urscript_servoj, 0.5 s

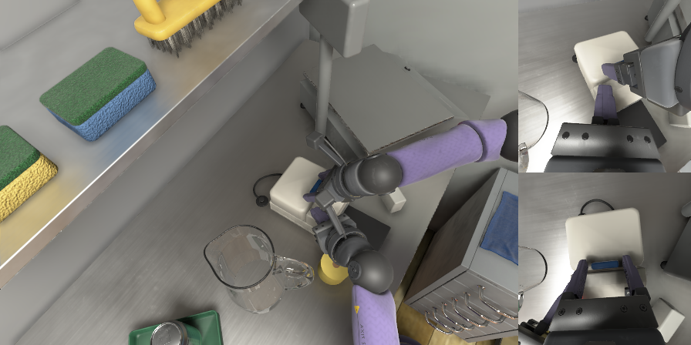R joints 60 63 -69 107 41 -65 62, 434 -261 105, 60 -12 -79, -20 -98 0, 52. L joints 48 -9 -68 74 6 -48 37, 413 -203 101, 64 -57 -51, -67 -74 -1, 0. Torso joints 449. Camera 346 55 678, 32 -45 -84, -90 -42 -12
servoj([1.0481, 1.1072, -1.2061, 1.8650, 0.7222, -1.1284, 1.0776]) # right
rq_move(60) # right
servoj([0.8392, -0.1596, -1.1801, 1.2923, 0.1098, -0.8411, 0.6493]) # left
rq_move(255) # left
set_torso([0.449])

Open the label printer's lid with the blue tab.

servoj([1.0510, 1.1059, -1.2064, 1.8617, 0.7261, -1.1309, 1.0666]) # right
rq_move(120) # right
servoj([0.7762, -0.1485, -1.1685, 1.2620, -0.0359, -0.7010, 0.7205]) # left
set_torso([0.448])
